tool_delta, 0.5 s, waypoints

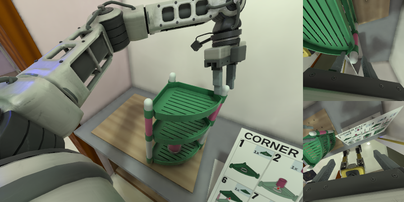R 306 45 113, 0 100 0, 76 0 -65, 110. L 221 208 317, 19 94 -30, 86 -2 51, 46. Base. Head 40 39. Camera 552, 0 63 77, 100 0 0

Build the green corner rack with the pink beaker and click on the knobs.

R500500500 L496498471501505500500 B500500500
